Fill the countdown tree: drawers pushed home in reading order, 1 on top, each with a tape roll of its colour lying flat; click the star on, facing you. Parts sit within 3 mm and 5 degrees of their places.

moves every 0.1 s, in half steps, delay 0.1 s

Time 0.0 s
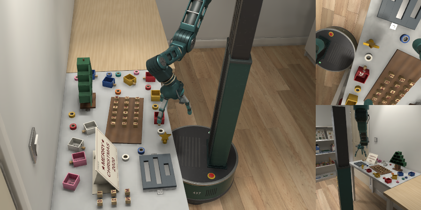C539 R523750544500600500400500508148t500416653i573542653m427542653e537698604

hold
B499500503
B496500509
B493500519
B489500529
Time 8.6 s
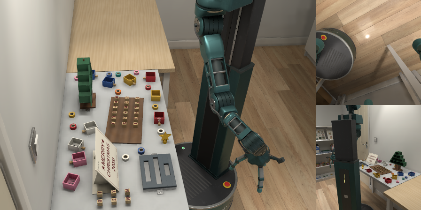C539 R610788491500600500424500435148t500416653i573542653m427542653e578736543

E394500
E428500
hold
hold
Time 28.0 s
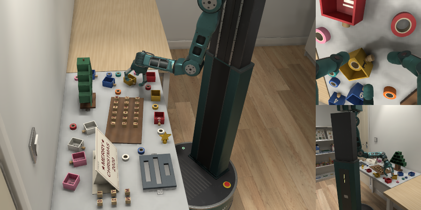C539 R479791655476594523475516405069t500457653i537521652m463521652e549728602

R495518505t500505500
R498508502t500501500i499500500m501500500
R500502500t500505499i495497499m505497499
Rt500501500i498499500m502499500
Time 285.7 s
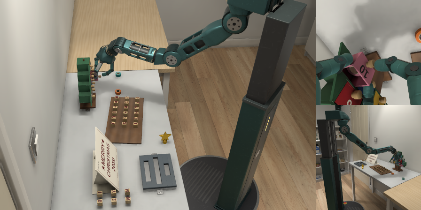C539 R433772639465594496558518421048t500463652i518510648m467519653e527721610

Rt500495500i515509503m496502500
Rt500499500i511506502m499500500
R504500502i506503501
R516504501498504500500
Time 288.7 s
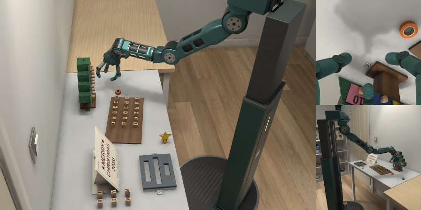C539 R441778645465594495510498401059t500463653i533519652m467519653e525719612

R552500453459554516500t500502500i498499500m503498500
R553500437451564518500t500505498i493496498m508496498
R549498430451566518500t500502500i497498500m503498500
R548500424451568516500t500504499i497498499m503498499
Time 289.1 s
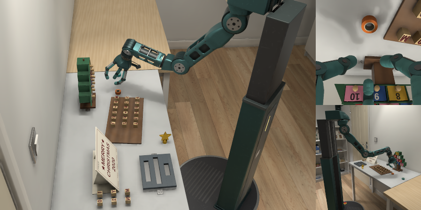C539 R452778634450585485474468409040t500472652i525514651m476514652e537731609

R550498420449568512500t500500501i501500501m500500501
R550498418448566510500t500501500i498499500m502499500
R548498418450566508500t500505499i493496498m508496498
R548498418454564504500t500500501i500500501m499500501
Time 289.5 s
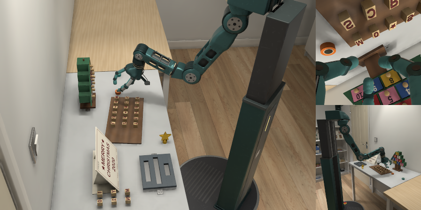C539 R462777617434574486442437449036t500473652i523513652m478513652e550740602

R548498420456560502500t500498501
R548500422456556500500
R548500422458554498500m498501500
R548500424460554494500
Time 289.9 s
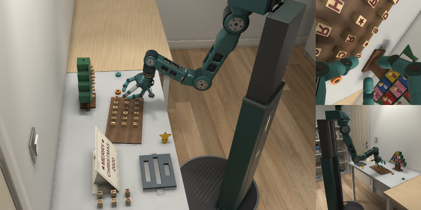C539 R472776600428569494431428500037t500473653i523513653m477513653e562745597

R548500426459552490500
R549500428461550486500
R551500429463550484500
R553498429463548478500
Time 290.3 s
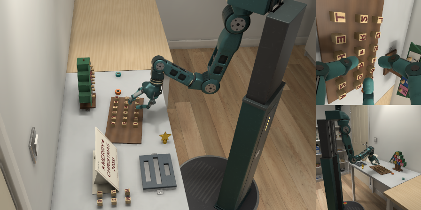C539 R483776585433574502435440546038t500473653i523513653m476514652e571747593

R555494429463546474500
R557492431464546468500
R561492433466544462500
R563490433468542455500
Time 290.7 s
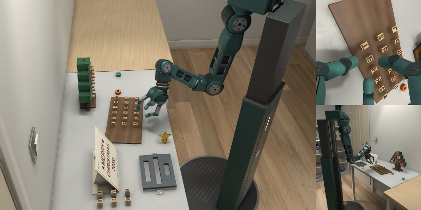C539 R496775570451587502448469579038t500473653i523513653m476514652e574747592

R567488435468542451500
R567488437469540447500
R563492443473534447500
R552498455480526457500
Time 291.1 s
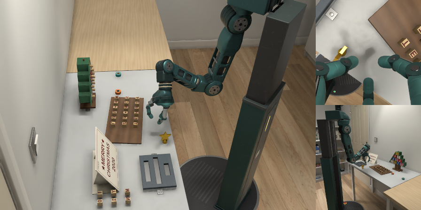C539 R512773556484598491469504595038t500473653i523513653m476514652e573747590

R539504468484520467500
R521516481491510480500
R508524492
R502518498
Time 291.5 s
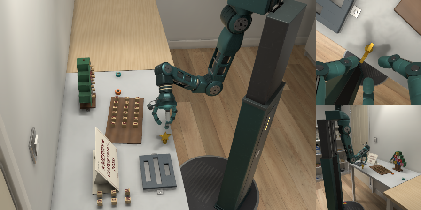C539 R519775549503599483483517597038t500473653i523513653m476514652e573747590

hold
R498500500
hold
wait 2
R500516498500502500500
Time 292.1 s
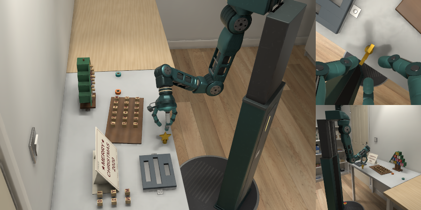C539 R519777549503598483483517597038t500473653i523513653m476514652e574747590

R502532494
R504540494500502500500
R502538494
R500536494
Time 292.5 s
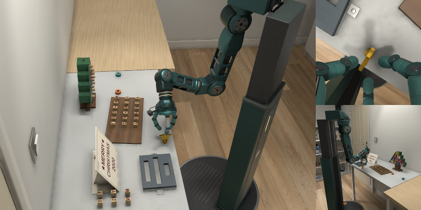C539 R520783548503598483484517597038t500473653i523513653m476514652e576748591

R500530494t500503500i497498500m502499500
R502524496t500506500i495497500m504498500
R502518498m504498500
R500510498t500506500i495497500m504498500
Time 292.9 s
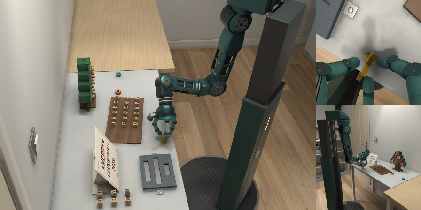C539 R520789547503599483484517597031t500477653i520512653m479512652e578748591

Rm504498500
Rt500502499i498499499m501499499
Rt500506497i492495496m508496497
Rt500502500i498499500m502499500
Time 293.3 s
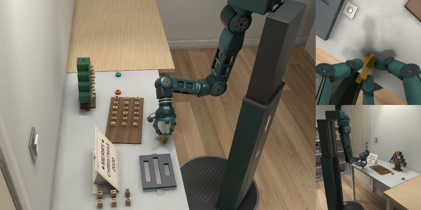C539 R520790547503598483484517597022t500482652i516509652m482510652e578748591

Rt500503501i498499501m502499501
Rt500497501i499499501m501499501
Ri496498500m503498500
Ri496498500m504498500
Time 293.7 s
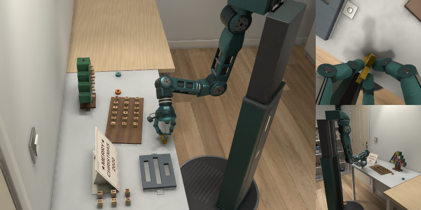C539 R520790547503598483484517597016t500483652i513507652m486508652e578748591

Ri496498500m504498500
Ri496498500m504498500
Ri496498500m504498500
Ri496497500m504498500
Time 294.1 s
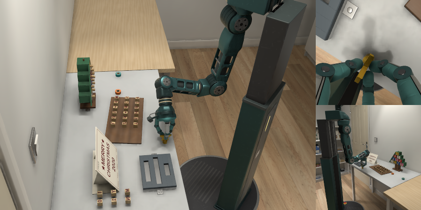C539 R520790547503598483484517597011t500481652i509505652m489506652e578748591

Ri499500500m504498500
Rm504497500
Rt500506498i492495495m507496496
Rt500516492i478488485m519489485
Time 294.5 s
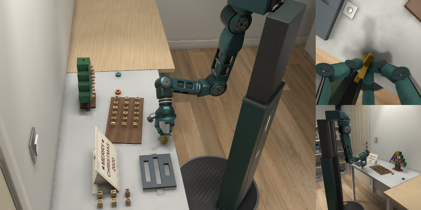C539 R520790547503598483484517597008t500481652i507504653m493504653e578748591

Rt500525486i468482473m529483474
Rt500526484i467481469m531482470
Rt500525485m531482471
hold
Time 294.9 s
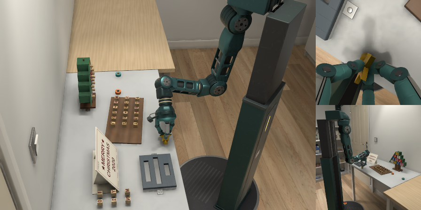C539 R520790547503598483484517597002t500484651i505503652m495503651e578748591

hold
R502480500
R500460500
R486444507500504500500
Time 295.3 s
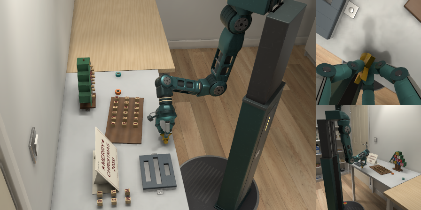C539 R520787547503598483484517597002t500485651i505503652m495503651e578748591

R471434517500510498500
R449428530500522498500
R430426543502532498500
R418428552502536500500
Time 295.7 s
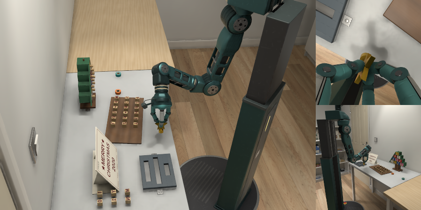C539 R512773551502598483496518598002t500485651i505503652m495503651e571747590

R413430556502538500500
R413434558500538500500
R413436558500540500500
R413436558502540502500
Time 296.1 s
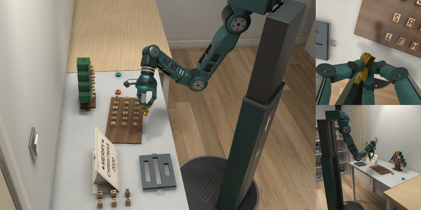C539 R493758564497598483523517596002t500485651i505503652m495503651e555742592

R411438560502540502500
R411438560500540500500
R413440560500540500500
R413440562500540502500
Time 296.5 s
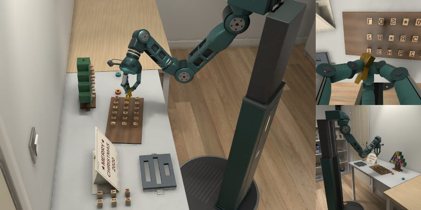C539 R474745577493599485551517584002t500485651i505503652m495503651e540734596

R413442562500542502500
R411442562500542502500
R411442562502542500500
R411442564502542500500
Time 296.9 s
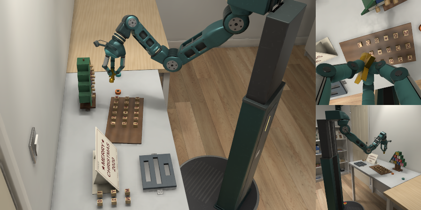C539 R455732590489599487574517565002t500485651i505503652m495503651e526722602

R411444564500544502500
R411446566500544502500
R411452566502544502500
R419462562502542502500
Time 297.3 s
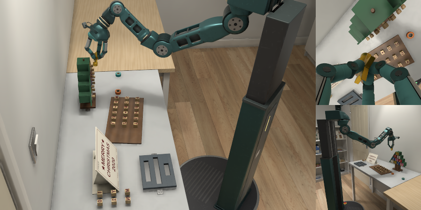C539 R435720605486599491591516538002t500485651i505503652m495503651e514706606

R428474553502538504500
R446490541502530504500
R463506528502520504500
R483522513502510504500
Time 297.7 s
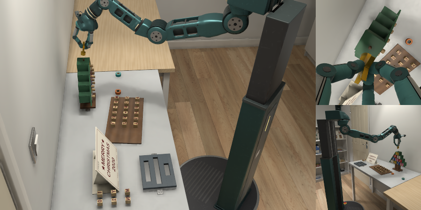C539 R421716615484599496598517514002t500485651i505503652m495503651e507690609

R494528502
R498520498
hold
hold
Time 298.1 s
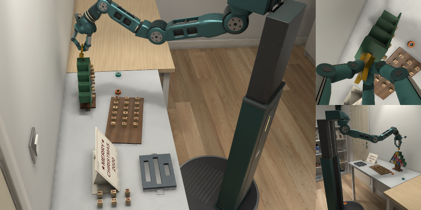C539 R420720616482598497598518511002t500485651i505503652m495503651e507691609

hold
R500502500502500494500
R500502500503500488500
R498500500503500486500
R500502500503498486500
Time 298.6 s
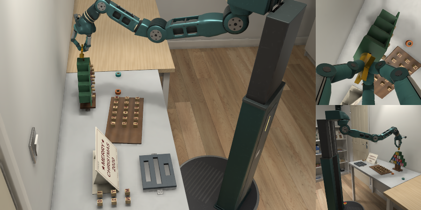C539 R420720616487599498598514511002t500485651i505503652m495503651e506687608

R500502500503498486500
R500500502503500488500
R500498502504500492500
R500500500
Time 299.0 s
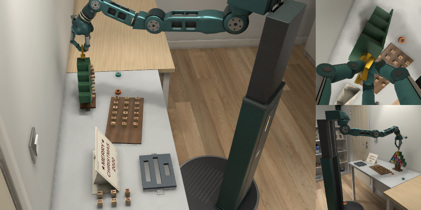C539 R420721617497600500599503512002t500485651i505503652m495503651e503675608

hold
R500500500
hold
hold
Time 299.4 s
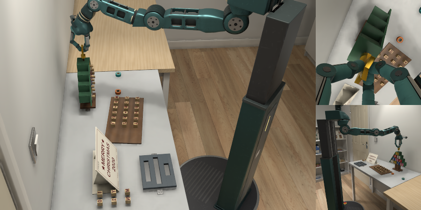C539 R420721617498600501599501512002t500485651i505503652m495503651e503672607

R500506500
R500510500
R500510500
R500506500
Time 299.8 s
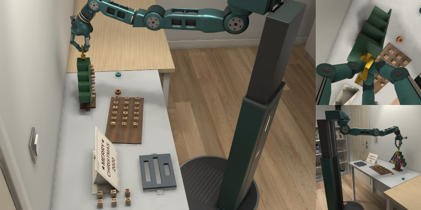C539 R420722617498600501599501512002t500485651i505503652m495503651e503673607

R500506500
R500508500
R500512500
R500514500
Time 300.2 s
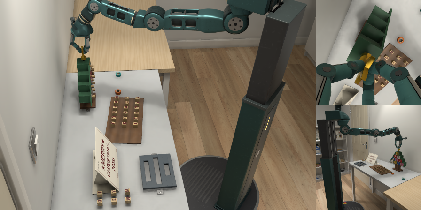C539 R420723617498600501599501512002t500485651i505503652m495503651e503674607

R500512500
R500508500
hold
hold
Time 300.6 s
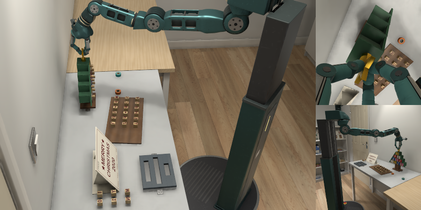C539 R420726617498600501599502512002t500485651i505503652m495503651e503675607

R500510500
R500514500
R500518500
R500522500
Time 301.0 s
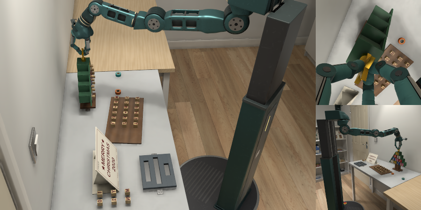C539 R420726617498600501599502512002t500485651i505503652m495503651e503675607

R500526500
R500528500
hold
hold
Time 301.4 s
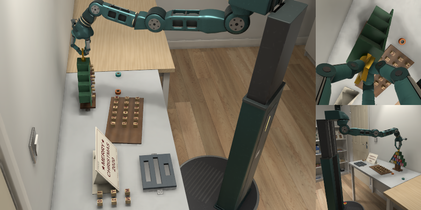C539 R420726617497600502599503512002t500485651i505503652m495503651e503675607

R500534500
R500540500
Ri469482471m529483473
R498538500
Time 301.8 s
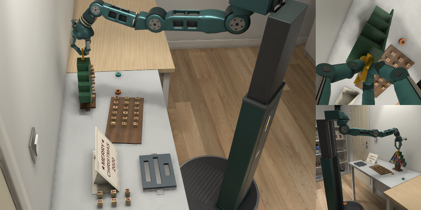C539 R420726617496600502599504512000t500484651i504502651m496502650e503675607

hold
hold
R498526500
R498514500
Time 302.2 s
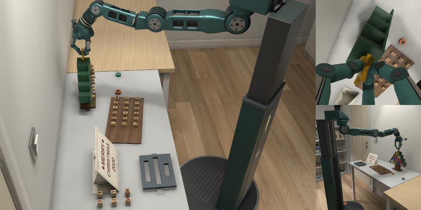C539 R420726617496600502599503512000t500484651i504502651m496502650e503675607

R498504500
R500494500
R500492500
hold
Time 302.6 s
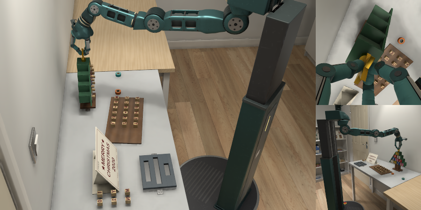C539 R420726617499600501599501512000t500484651i504502651m496502650e503675607

hold
R500496500t500513493i483490487m516491488
R500498500t500501500i500500501m500500501
Rt500499500i501500500m499501500
Rt500499499i501500499
Rt500499499i501500499m499501499
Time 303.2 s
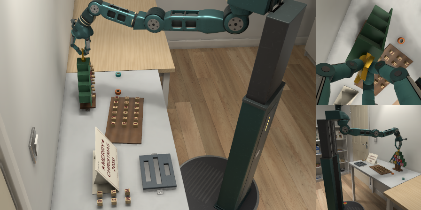C539 R420726617498600501599502512004t500482652i505503653m495503651e503675607

Rt500499499i501501499m498501499
Rt500491501i510506500m487507501
Rt500487501i516509500m481511501
Rt500491501
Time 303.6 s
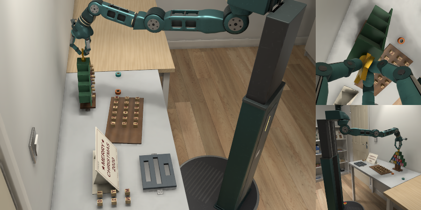C539 R420726617498600501599502512013t500478651i509505652m490506651e503675607

Rt500497501m492504501
Rt500502501m499501501
Rt500503500i502501500
Rt500503500
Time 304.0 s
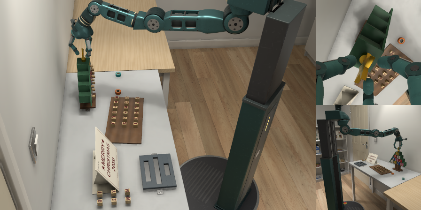C539 R420726617498600501599501512040t500470653i523513652m476514652e503675607

R500498500
R500482500
R500462500
R502438502
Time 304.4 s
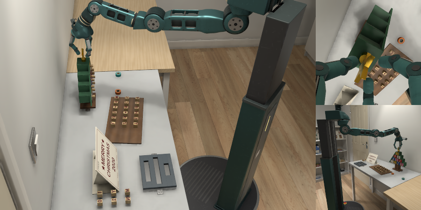C539 R420725617499600501599501512038t500473653i524514652m476514653e503674607

R504424508500502502500
R510418538500506502500
R515426571500512504500
R519452599500516506500
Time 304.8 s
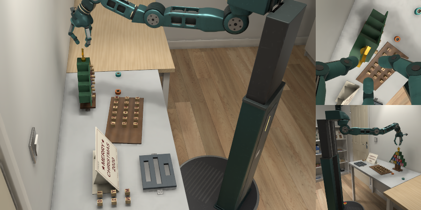C539 R421709620497600502599503510038t500473653i524514652m476514653e503669609

R524480617502518508500
R524498621504520510500
R526506621504522510500
R526512617505520512500
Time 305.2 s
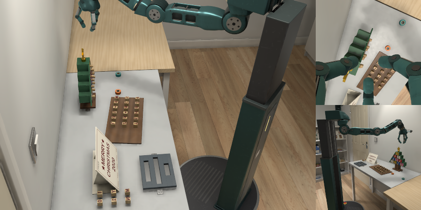C539 R425703643491600504600509497038t500473653i524514652m476514653e506671621

R525512609505518514500
R522512593505516512500
R518508573504514510500
R510504540504508506500
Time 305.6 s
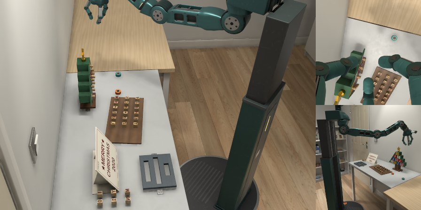C539 R430705667483598508597518484038t500473653i524514652m476514653e512677632

hold
R500500498
hold
hold
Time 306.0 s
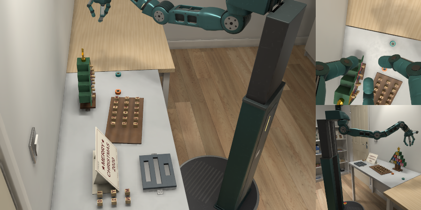C539 R432706672481598511596521481038t500473653i524514652m476514653e513679634

hold
hold
hold
hold
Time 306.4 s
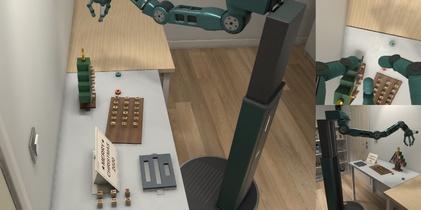C539 R432706672481598511596521481038t500473653i524514652m476514653e513679634

hold
hold
hold
hold
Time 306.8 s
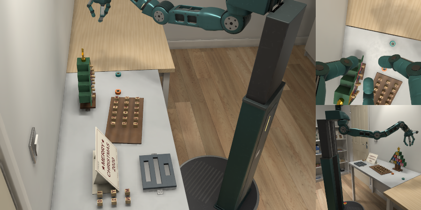C539 R432706672481598511596521481038t500473653i524514652m476514653e513679634

hold
hold
hold
hold
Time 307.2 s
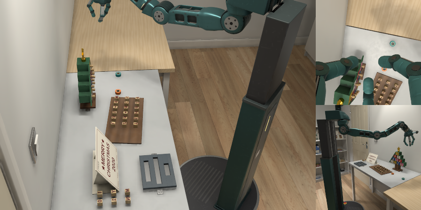C539 R432706672481598511596521481038t500473653i524514652m476514653e513679634

done
